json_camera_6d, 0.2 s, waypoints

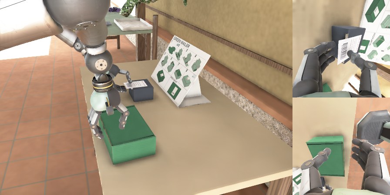R -117 99 802, 7 87 49, -93 24 -29, 56, tips 0 -38 145, 23 36 146, 0 36 147, -23 36 146. L -107 -69 1307, 67 54 51, 69 -71 -14, 31, tips 0 25 145, 23 -24 147, 0 -24 147, -23 -24 147. Base. Camera 631, 1 -88 -47
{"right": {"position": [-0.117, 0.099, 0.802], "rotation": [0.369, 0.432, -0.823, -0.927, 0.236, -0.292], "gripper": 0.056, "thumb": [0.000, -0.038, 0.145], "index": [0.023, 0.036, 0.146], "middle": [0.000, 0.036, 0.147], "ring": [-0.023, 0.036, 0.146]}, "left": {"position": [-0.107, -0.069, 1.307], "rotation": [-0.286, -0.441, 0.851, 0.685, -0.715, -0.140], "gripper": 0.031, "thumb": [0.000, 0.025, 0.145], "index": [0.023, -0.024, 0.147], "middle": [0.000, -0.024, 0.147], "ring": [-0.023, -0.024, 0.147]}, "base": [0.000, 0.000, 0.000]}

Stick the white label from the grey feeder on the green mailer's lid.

{"right": {"position": [-0.117, 0.099, 0.802], "rotation": [0.369, 0.433, -0.822, -0.927, 0.236, -0.292], "gripper": 0.057, "thumb": [0.000, -0.038, 0.145], "index": [0.023, 0.036, 0.147], "middle": [0.000, 0.036, 0.147], "ring": [-0.023, 0.037, 0.146]}, "left": {"position": [-0.107, -0.069, 1.307], "rotation": [-0.286, -0.441, 0.851, 0.685, -0.715, -0.140], "gripper": 0.022, "thumb": [0.000, 0.020, 0.145], "index": [0.023, -0.019, 0.147], "middle": [0.000, -0.019, 0.147], "ring": [-0.023, -0.019, 0.147]}, "base": [0.000, 0.000, 0.000]}
